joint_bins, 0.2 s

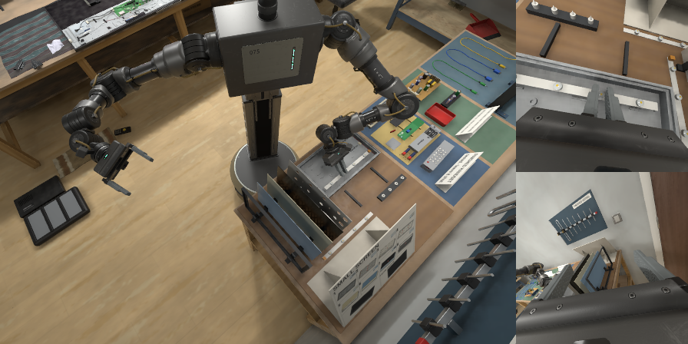R joints -25 70 45 103 -39 41 -98, 476 -496 424, 67 74 -7, 71 -67 -23, 110. L joints 56 41 -116 122 16 -100 -66, 442 273 45, 64 35 -69, 47 -88 -1, 13. Torso joints 856. Base. Camera 881 -182 1121, -44 6 -90, 20 98 -3

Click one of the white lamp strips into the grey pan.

128 128 128 128 128 128 128 255 126 126 126 122 126 132 133 23 128 128 128 128
